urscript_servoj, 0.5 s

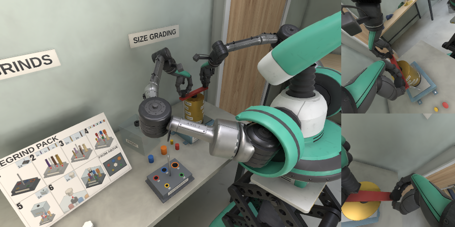R joints 133 31 -105 107 83 -91 99, 503 -80 283, 0 1 -100, 89 -45 0, 27, tips 14 26 124, 24 69 125, 5 66 124, -10 41 58, -22 41 53. L joints 111 41 -85 86 125 -78 -47, 502 80 286, 1 1 -100, 7 100 1, 27, tips 17 -26 124, 24 -66 125, 6 -70 125, -10 -41 57, -22 -41 53. Torso joints 228. Base. Camera -100 621 712, 66 -50 -56, -63 -78 -5
servoj([2.3253, 0.5443, -1.8410, 1.8740, 1.4443, -1.5833, 1.7332]) # right
rq_move(182) # right
set_thumb([0.014, 0.026, 0.124]) # right
set_index([0.024, 0.069, 0.125]) # right
set_middle([0.005, 0.066, 0.124]) # right
set_ring([-0.010, 0.041, 0.058]) # right
set_little([-0.022, 0.041, 0.053]) # right
servoj([1.9324, 0.7235, -1.4806, 1.5094, 2.1805, -1.3633, -0.8213]) # left
rq_move(183) # left
set_thumb([0.017, -0.026, 0.124]) # left
set_index([0.024, -0.066, 0.125]) # left
set_middle([0.006, -0.070, 0.125]) # left
set_ring([-0.010, -0.041, 0.057]) # left
set_little([-0.022, -0.041, 0.053]) # left
set_torso([0.228])
set_base([0.000, 0.000, 0.0000])

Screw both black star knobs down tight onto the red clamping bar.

servoj([2.3291, 0.5743, -1.8382, 1.8958, 1.4290, -1.5348, 1.6407]) # right
rq_move(167) # right
set_thumb([0.014, 0.023, 0.124]) # right
set_index([0.024, 0.073, 0.125]) # right
set_middle([0.005, 0.070, 0.125]) # right
set_little([-0.021, 0.041, 0.053]) # right
servoj([1.9694, 0.7502, -1.5201, 1.5561, 2.1634, -1.2947, -0.7166]) # left
rq_move(168) # left
set_thumb([0.017, -0.022, 0.124]) # left
set_index([0.024, -0.069, 0.125]) # left
set_middle([0.006, -0.073, 0.126]) # left
set_ring([-0.010, -0.040, 0.058]) # left
set_little([-0.021, -0.041, 0.053]) # left
set_base([0.000, 0.000, 0.0001])
